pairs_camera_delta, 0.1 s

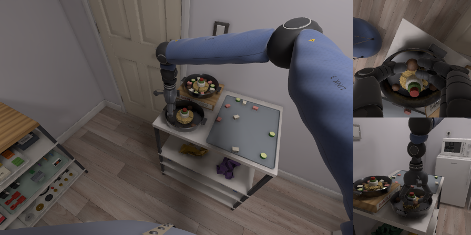R -33 -34 922, 1 67 74, 1 -74 67, 20, tips 0 -23 159, 15 21 160, -15 19 160. Camera 737, 0 -67 -75

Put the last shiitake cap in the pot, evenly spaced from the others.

position x=-4 y=+1 z=+7 rotation rx=+1.0 ry=+0.9 rz=+1.0 grip=-15 thumb thumb_x=+0 thumb_y=+3 thumb_z=-1 index index_x=+0 index_y=-2 index_z=-1 middle middle_x=+0 middle_y=-1 middle_z=-1
